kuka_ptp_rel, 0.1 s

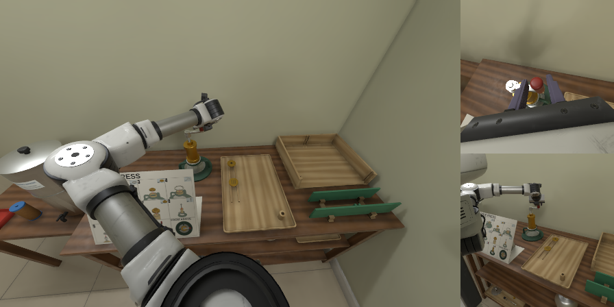R joints -54 104 92 103 125 74 -83, 890 91 301, 68 32 -66, 43 -90 0, 36. Torso joints 668. Base. Camera 253 -6 704, 73 -5 -69, -7 -100 0

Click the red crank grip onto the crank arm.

PTP_REL {A1 -0.54, A2 1.02, A3 -1.29, A4 1.10, A5 -1.22, A6 1.03, A7 0.00}
GRIP(42.3)
